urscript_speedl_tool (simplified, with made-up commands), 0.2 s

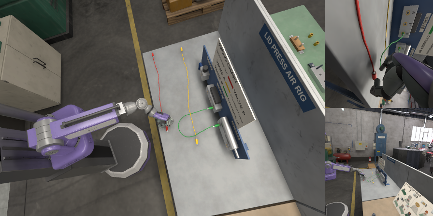R -129 962 172, 14 62 -77, 98 0 18, 11, tips 17 27 104, 18 69 105, 7 36 87, -9 31 78, -18 32 70. Base. Camera 980, -15 94 30, 99 16 0

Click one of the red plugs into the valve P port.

speedl(in_tool([0.025, -0.001, 0.044, 0.00, 0.00, 0.00]), a=5)
rq_move(227)
set_thumb([0.000, 0.000, 0.000])
set_index([0.000, 0.000, 0.000])
set_middle([0.000, 0.000, 0.000])
set_ring([0.000, 0.000, 0.000])
set_little([0.000, 0.000, 0.000])
set_base([0.000, 0.000, 0.00])
